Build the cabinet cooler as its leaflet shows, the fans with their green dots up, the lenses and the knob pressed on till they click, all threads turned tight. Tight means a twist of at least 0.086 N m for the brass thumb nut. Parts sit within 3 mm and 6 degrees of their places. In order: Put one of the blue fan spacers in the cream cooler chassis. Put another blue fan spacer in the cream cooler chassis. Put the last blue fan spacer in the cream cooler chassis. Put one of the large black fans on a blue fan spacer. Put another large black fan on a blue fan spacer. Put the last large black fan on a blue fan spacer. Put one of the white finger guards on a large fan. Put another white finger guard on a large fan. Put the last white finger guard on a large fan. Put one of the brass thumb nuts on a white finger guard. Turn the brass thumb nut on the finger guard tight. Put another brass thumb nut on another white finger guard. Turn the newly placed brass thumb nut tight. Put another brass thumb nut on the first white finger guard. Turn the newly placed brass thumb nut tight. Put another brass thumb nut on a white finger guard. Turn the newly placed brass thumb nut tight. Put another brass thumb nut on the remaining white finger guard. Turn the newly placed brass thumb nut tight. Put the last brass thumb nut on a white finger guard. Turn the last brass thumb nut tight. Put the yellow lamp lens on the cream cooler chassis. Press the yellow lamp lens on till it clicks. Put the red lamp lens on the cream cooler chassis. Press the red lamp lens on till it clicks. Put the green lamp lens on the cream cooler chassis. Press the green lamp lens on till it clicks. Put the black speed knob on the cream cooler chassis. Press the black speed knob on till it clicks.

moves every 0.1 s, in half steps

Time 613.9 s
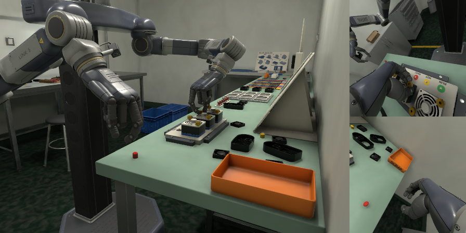C514 R473540373499600500588501453024t515528625i524566626m507566626r490540566l479539559e382522401 L523548462501600501586499550015t515468624i524438625m506438625r490458557l478459552e538495545

L498498503497390501500r500501504l501501504e505480603
L496498502497400501500l501503504
L499498502497412501500r500503504l501502503e495434550
L499498502497420501500r500502504l501501503
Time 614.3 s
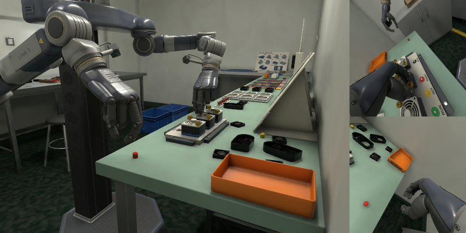C514 R473540373499600500588501453024t515528625i524566626m507566626r491540566l479539559e381522401 L523548462500600501531499595016t515469624i524438625m506438625r491460562l478462557e538486562

L498500503498430499500e486406503
L499500502498440499500m500499500r499500503l501499502
L502500501499444502500
L499502502499444502500m500498500e490460476
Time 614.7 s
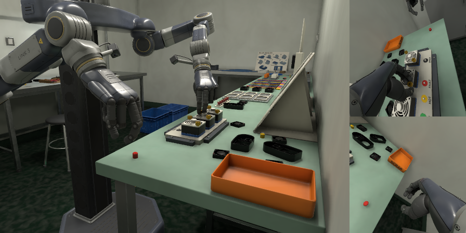C514 R472540372499600500588501453024t515528625i524566626m507566626r491540566l479539559e382522401 L523548462500600500485500599016t515469624i524438625m506438625r490460565l478461560e534467560

L496502502500440500500m500497501r500500501e503504481
L497500501500434500500
L500498500500430500500
L500498500498418499500
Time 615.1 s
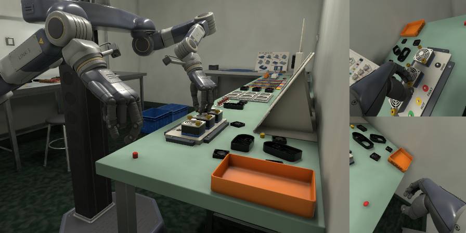C514 R473540373499600500588501453024t515528625i524566626m507566626r491540566l479539559e382522401 L523548462500600501439500579017t515469624i524438625m506436625r490460566l479461560e535467553

L497498501498402499500m500501500e494508409
L497498501500392500500e485508393
L498498499500390500500
L497500501500390500500e473524397
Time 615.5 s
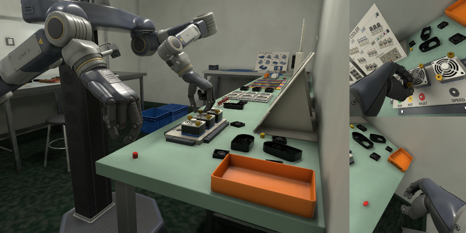C514 R472540372499600500588501453024t515528625i524566626m507566626r490540566l479539559e382522401 L522548462500600499401500510016t515469624i524438625m506437625r490460566l479461560e532470532

L498500503502392501500
L498500503502424501500e479520442
L495500504502468501500
hold
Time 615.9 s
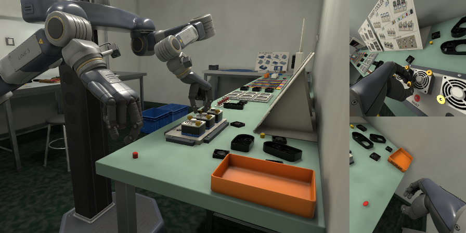C514 R473540372499600500588501453024t515528625i524566626m507566626r490540566l479539559e382522401 L522548462500600500406500466016t515469624i524438625m506437625r490460566l479461560e528474520

Lt500499500m500502500
L499500502500500500500t500495500i500503500m500505500
Lm500505500
Lt500495500i500504500m500505500
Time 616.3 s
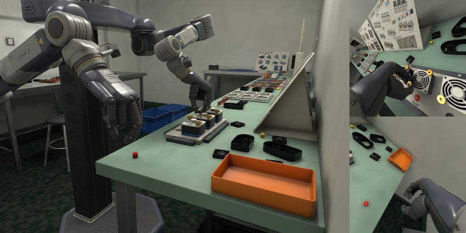C514 R473540373499600500588501453024t515528625i524566626m507566626r490540566l479539559e382522401 L522548462500600500406500466010t515465625i524440625m506440626r490460566l479461560e528474520

Lt500501500i500502500m500500499
Lt501495498m500503498
Lt501489496i499503498m499506497r500500497l500500498
Lt501486495i499505498m499508497
Lt501491498i499504499m500506498r500500497l501500497
L501498503500532500500m500505498r500500497l501499497
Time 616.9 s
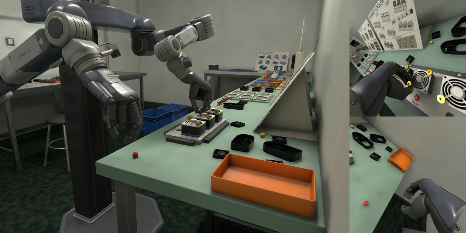C514 R472540372499600500588501453024t515528625i524566626m507566626r490540566l479539559e382522401 L522548462500600500406500466008t515464624i524440625m506441625r490460563l479461557e528474519

L501498503500578500500i499504499r500500497e521478558
L501498503500604500500t500490497r500500497l500500498
L501498503500608500500t500489496i499504498m500505498r500500497l500500498e527478598
L501498503499608502500t499488495i499505498l500500498e520482606
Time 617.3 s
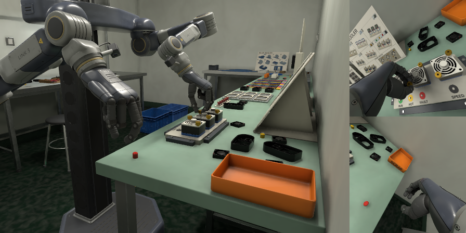C514 R473540373499600500588501453024t515528625i524566626m507566626r490540566l479539559e382522401 L522548462500600501406500535007t516464624i523441625m506442625r490460560l479460554e533470536

L501500503500608500500t499487495m500505498r500499497l500499498e517490611
L501498503498596499500l500499498
L501498503499578502500e497484561
L500500500499570502500r499499499l500499499
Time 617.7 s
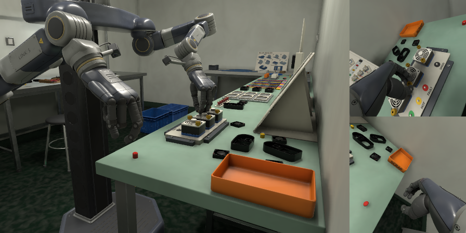C514 R473540373499600500588501453024t515528625i524566626m507566626r490540566l479539559e382522401 L522548463500600501453499588007t516463624i523441625m506442625r490459557l479459552e534467555

L500498500499566502500
L500498500499560502500
L500498500498558499500t498488496r500498499e509534523
L500498500498558499500
